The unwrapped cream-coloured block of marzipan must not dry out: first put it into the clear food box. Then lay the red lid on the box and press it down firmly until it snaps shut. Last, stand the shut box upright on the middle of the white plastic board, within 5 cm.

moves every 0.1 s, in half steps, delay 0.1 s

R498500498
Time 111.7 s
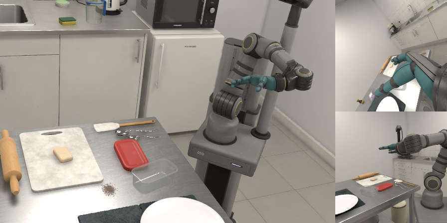C529 R582646573431509429431520570081t513490603i518589604m503590605e606640660

R495498497
R485494487494500499500
R465488471483500498500
R436478448469500497500
R405470428456500495500
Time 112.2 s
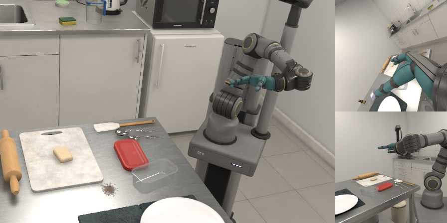C529 R580645571431506428431523569081t513490603i518589604m503590605e605639659

R371464415443498494500
R335462407433498494500
R296462409423498496500
R259472417419498495500
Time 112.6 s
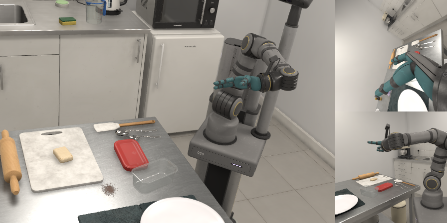C529 R561638558430487429432545559081t513490603i518589604m503590605e601637651

R224488437417496495500
R196512465421492493500
R175542503428490487500
R172574534441484482500
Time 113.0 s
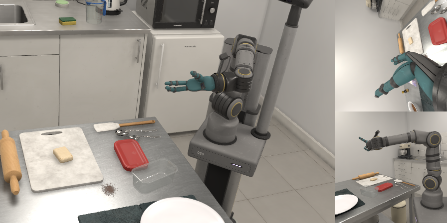C529 R518634546430459442434569531081t513490603i518589604m503590605e587635638

R191602548463478481500e376532457
R250616527499464486500e383542460
R333622483540450494500e404546455
R407630448573440498500e426546452
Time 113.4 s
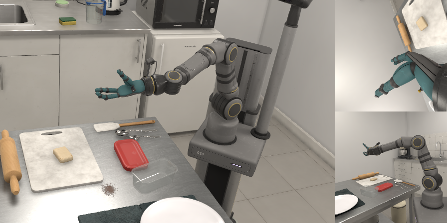C529 R466648550432451446439579504081t513490603i518589604m503590605e567640630

R450648441596440500500e443546447
R467666462610448497500e453548445
R471676500618462495500e461550443
R470670539622476494500e470552445
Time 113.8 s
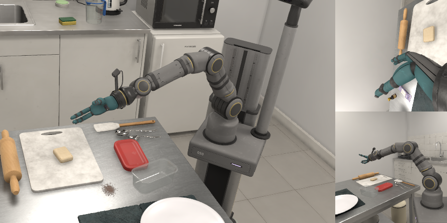C529 R454672541457486411435574520081t513490603i518589604m503590605e555648621

R468648570622490494500e476550446
R466618591616500497500e481548449
R467582601607510503500e488544454
R469548601596514508500e493542459
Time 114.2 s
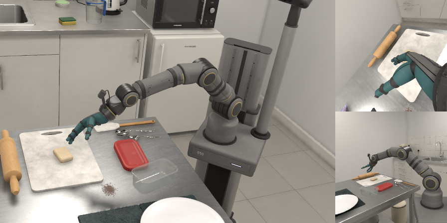C529 R449701550466550420434548558081t513490603i518589604m503590605e551656613

R472518590584518510500e496540464
R479498574570518513500e497532468
R486488556554516513500
R492486539537512510500
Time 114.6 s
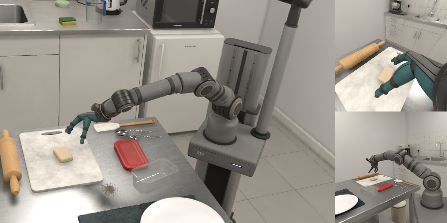C529 R444708567457580458438508578081t513490603i518589604m503590605e550663606

R494490522522506506500
hold
R498498502
hold
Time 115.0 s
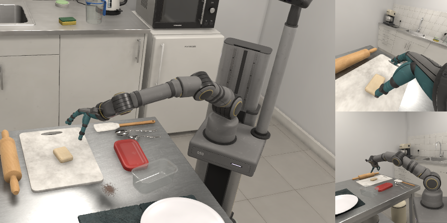C529 R442706573452584474442492581081t513490603i518589604m503590605e550665604

hold
hold
R493516497
R487536495500500502500
R479558490
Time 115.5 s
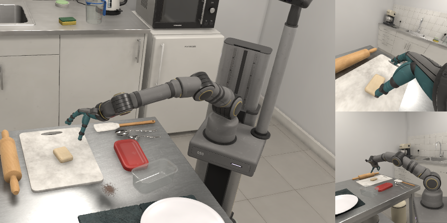C529 R442707573452584474442492581081t513490603i518589604m503590605e550665604

R475568487
R473574487
R473574489
R476568491
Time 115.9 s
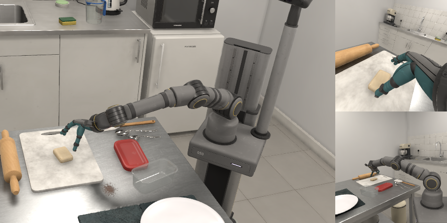C529 R438719571451584475442491581081t513490603i518589604m503590605e546673602

R479556490
R482546494
R486536493
R491522496
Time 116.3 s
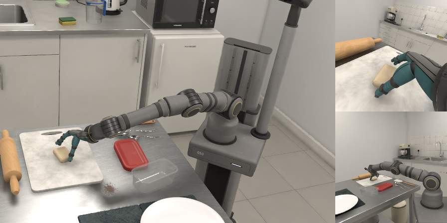C529 R434728569451583475442491581081t513490603i518589604m503590605e541682602

R495510497
hold
Rt500502501i500498501m500497500
Rt500508501i500492501m500492500
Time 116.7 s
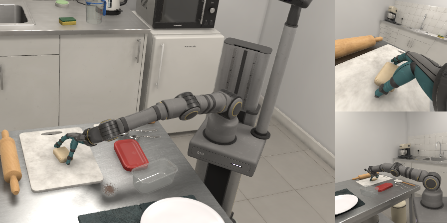C529 R433731569451583474442491581081t513490603i518589604m503590605e540686602

Rt500511501i500489501m500488500
Rt500507500i500492500m500490500
Rt500505500i500496500m500495500
Ri500499500m500499500
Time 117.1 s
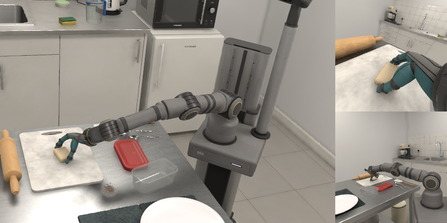C529 R433731569451583474442491581070t513497604i518580605m503580605e540686602

Rt500506501i500497500m500498500
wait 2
R505476505500490500500
R512454508502480500500
R525430511502468498500
R537422510502460498500
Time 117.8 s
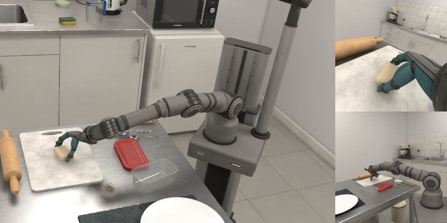C529 R434728569452583472439491578068t513499604i518579605m503580605e541681602

R552424503502456498500
R565432498502454498500
R577450487503454497500
R584464484503454497500
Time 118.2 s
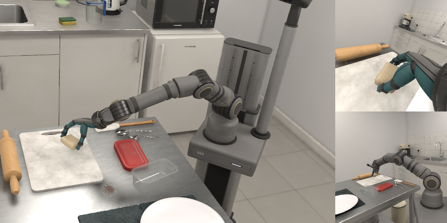C529 R442716570461584463421491561068t513499604i518579605m503580605e551661607

R589480477503456497500
R591488474503456497500
R590492472503456497500
R590494470503454497500
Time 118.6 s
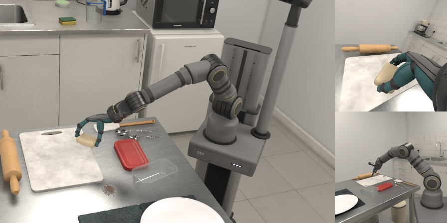C529 R457711566473585456408490538068t513499604i518579605m503580605e560649614

R590494472502454500500
R588494473502454500500
R590494472504454499500
R588494471503454497500
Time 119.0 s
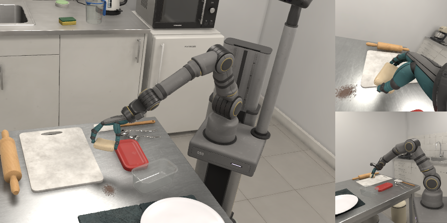C529 R472710562485586451401490512067t513499604i518579605m503580605e566642623

R590494470504454499500
R590494470502454500500
R590494470504454499500
R590496470504454499500
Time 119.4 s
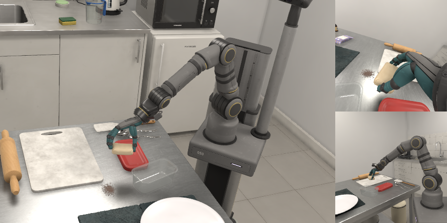C529 R488709557498587451402490485067t513499604i518578605m503580605e568639632

R589496468504454499500
R589500468502454500500
R589502466502454500500e482504541
R583508470502456500500
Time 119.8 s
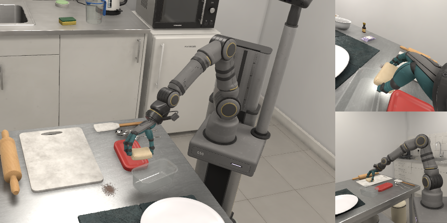C529 R504709552511588455409490460067t513499604i518578605m503580605e569638639

R568516475502460500500
R549524481500468500500
R528522488500478498500
hold
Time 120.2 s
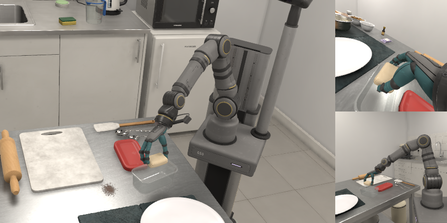C529 R517711548520589459421491440067t513499605i518578605m503580605e564639645

hold
hold
hold
R498520500
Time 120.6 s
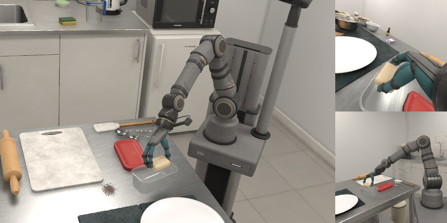C529 R518713547523589460424491436067t513499605i518578605m503580605e561641646

R498542500
R498566500
R498576500
R500574502
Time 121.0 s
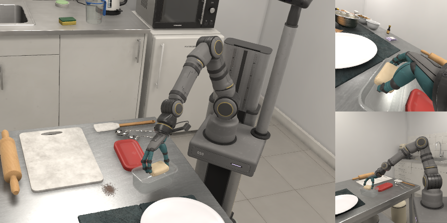C529 R518721548523589460424491436067t513499605i518578605m503580605e558642645

R500562502
R500546500
R500536500i500498501
R500522500t500501500i500501501m500501500
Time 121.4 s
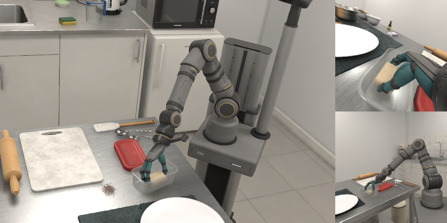C529 R518731548523589460424491436067t513499605i518578605m503580605e551646642

Rt500495500i500505500m500505500
Rt500492499i500508499m500508500
Rt500492499i500508499m500507500
hold
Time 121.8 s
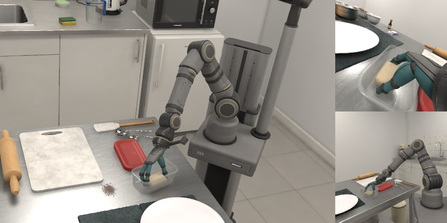C529 R518733548523589460424491436079t513494604i518585605m503586605e550647642

Ri500502500
hold
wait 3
R498480500
R497458503
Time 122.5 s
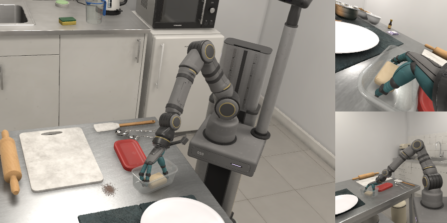C529 R518733548523589460424491436081t513490603i518589604m503588605e550647642

R495430507
R492414512t500499500i500501500m500501500
R483410526502502500500
R472420543502504500500
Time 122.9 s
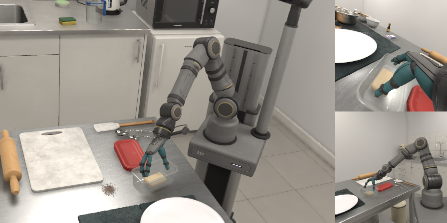C529 R517721549523589460424491436081t513490603i518589604m503589605e555643645

R458448569504510499500
R447476587505516497500
R440494599505520497500
R438502603507522496500
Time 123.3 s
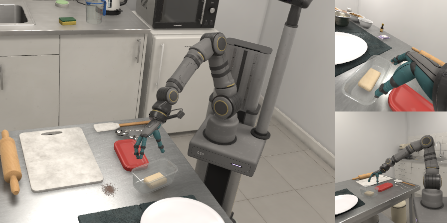C529 R510713561521590461419493441081t513489603i518588605m503589605e562641652

R436506604507522496500
R438510601507522496500
R443520594507520496500
R450528582505518497500
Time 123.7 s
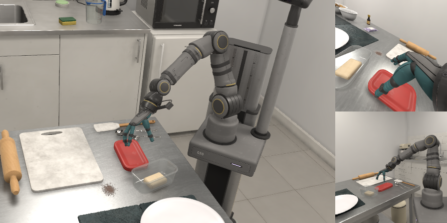C529 R499714578518591462412497452081t513489603i518588605m503589605e565641659

R464536559505516497500
R477538536503512497500
R489528515
R497516505502504500500
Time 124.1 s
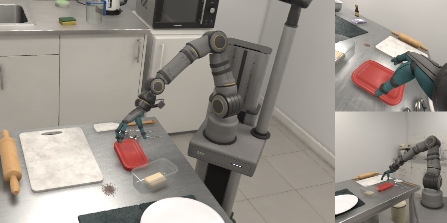C529 R493720588516591462409500460081t513489603i518588605m503589605e564642661

hold
hold
hold
hold
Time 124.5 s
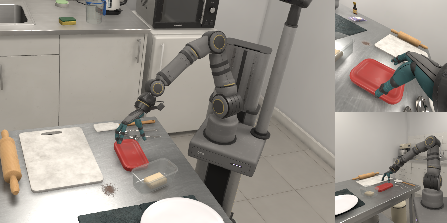C529 R493721589516591463408500461081t513489603i518588605m503589605e563642661

hold
R499498496
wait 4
Rt500497499i500505498m500502499
Rt500491495i500512494m500508496
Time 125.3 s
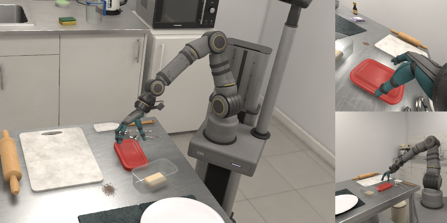C529 R493721588516591463408500461081t513489603i518588605m503589605e563642660

Rt498485491i500517490m500512493
Rt500483489i500518487m500517489
Rt500487490m500512491
Ri500507493m500510492
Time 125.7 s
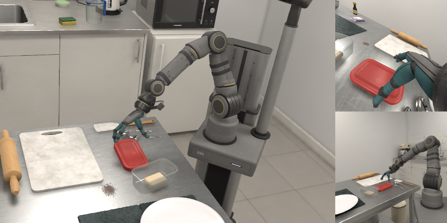C529 R493721588516591463408500461081t512474594i518605596m503603597e563642660

Ri500504496
hold
R500504498t500502501i500495503m500497502
R503522493t500504504i500493505m500495504
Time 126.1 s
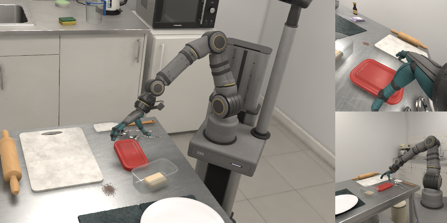C529 R493721588516591463408500461081t513469590i518610590m503610591e563642660

R503540487
R506554482t500504503i500496503m500496504
R506556482m500497503
R507552484t500502501
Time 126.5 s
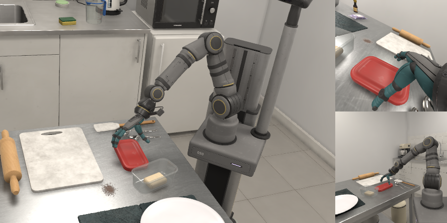C529 R494727587516591463408500461081t513473594i518603595m503605596e560643660

R505542487t500503502
R502526491t500501500i500499501m500498501
R501512496t500502501i500497502
Rt500499500i500501500m500499500
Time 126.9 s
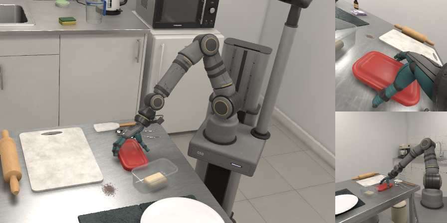C529 R495734585516591463408500461081t513475595i518602596m503602598e555645658

Rt500502501i500499500m500499500
Rt500499500i500498502m500498502
R500500498t500504502i500495503m500496503
Rt500505503i500496503m500496503
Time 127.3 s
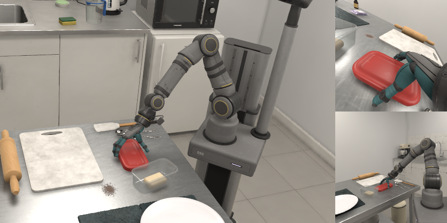C529 R495734585516591463408500461081t513476596i518600598m503601599e555645658

Rt500505503i500494503m500495503
Ri500495503m500495503
Rt500502502i500495503m500495503
Rt500502502i500496503m500495503
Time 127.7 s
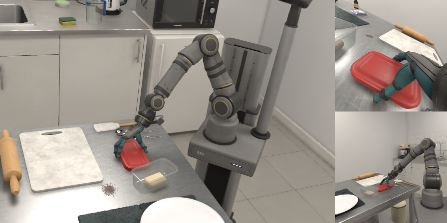C529 R495734584516591463408500461081t513481599i518595601m503595602e555645657

Rt500502501i500501499m500495502
Rt500498498i500501499m500495501
Rt500506502i500494502m500499500
Rt500510504i500492503
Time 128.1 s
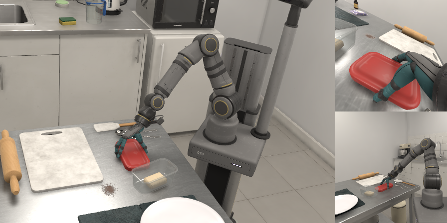C529 R495734585516591463408500461081t513481599i518595602m503591604e555645657

Ri500494502
R500502500500498498500i499495502m500499500
hold
hold
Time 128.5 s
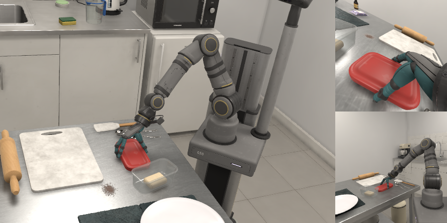C529 R494734585516591462408500460081t513482600i519593603m503591604e555645658

hold
R502482498
R500456498
R500424498
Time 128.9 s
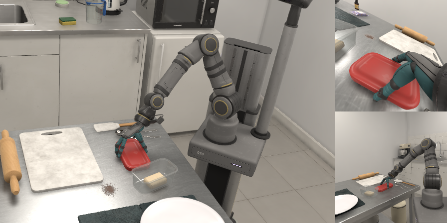C529 R495733585516591462408500460081t513483600i518593603m503591604e555645658

R500402498
R504400491
R510410481500502500500
R516434472500514500500
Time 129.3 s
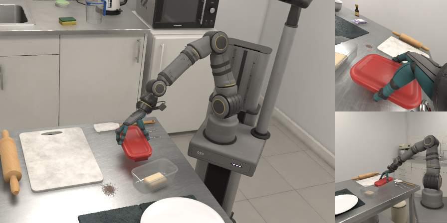C529 R495717584516591462408500460081t513483600i518593603m503591604e564641658

R519454465500526500500
R523476462498536498500t499507502
R524492460498540498500
R526502462500542498500
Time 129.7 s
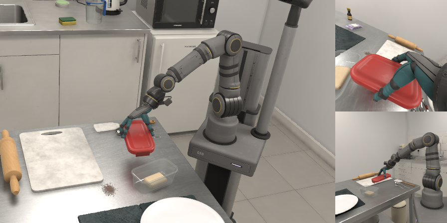C529 R498709578510591460403500474081t513484601i518593603m503592604e576636649

R528502457500542498500m501496501
R527498455498544500500
R527496455496544501500
R525494456497544503500
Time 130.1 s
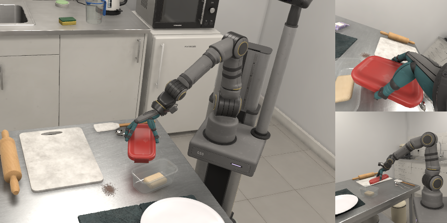C529 R503710572501591459400501499081t513486601i518593603m503592604e580635643

R523494456497546503500
R523494456497546503500
R525496456496546501500e514506444
R526496458498544500500e523510436
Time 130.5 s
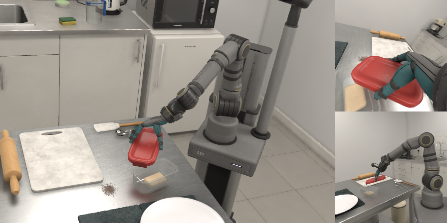C529 R507709564489590458403500525081t513486601i518593603m503592604e582636637

R527496455498544500500
R525496456498544502500
R525500456498544502500e540528418
R525502456498544502500e543536415
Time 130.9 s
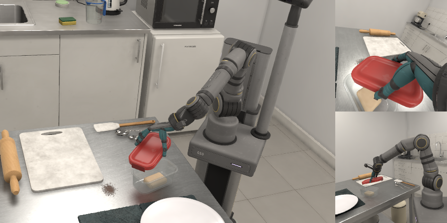C529 R511708557478590461413500549081t513486601i518593603m503592604e586638626

R528504457498544502500e545544413
R524510460498542502500e539548416
R521518467498540500500e535552423
R512518479498528500500
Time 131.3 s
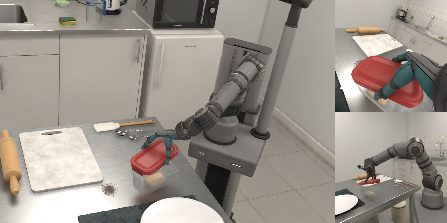C529 R515709550467589468429499570081t513486601i518593603m503592604e593644612

R506510489
R502502498500504500500
R498500500
R498500500
hold
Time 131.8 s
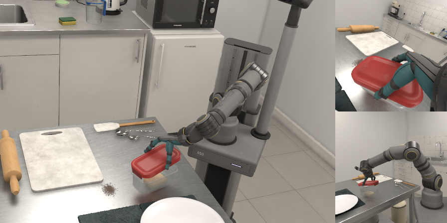C529 R516711548464589470435500576081t513486601i518593603m503592604e596650605

R498502502497500503500
R501506504492502510500e526506498
R502510508488504519500
R502510508485506524500
R500516508484504520500
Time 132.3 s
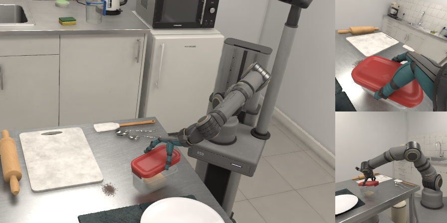C529 R516712549460586468436499577081t513486601i518593603m503592604e599650605

R497526507486504509500t500503501i498496501
R495534505488502501500
R497532503
R498524502495500497500
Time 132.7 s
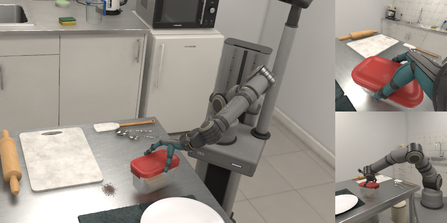C529 R516716550453579461438501578081t513485601i518593603m503592604e603652604

R500514500
R502508498
R503504495
R505504493502500502500
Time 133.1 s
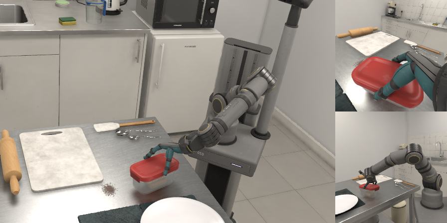C529 R516719550454579460438504578081t513485601i517592603m503592604e604653603

R503506495505500503500
R501510496508500507500
R500512498510500508500
R500512500510500508500
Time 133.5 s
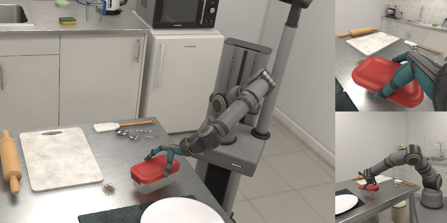C529 R517720549452579461438501578081t513485601i517592603m503592604e604654602

R500508500
hold
hold
R498502500500500500500
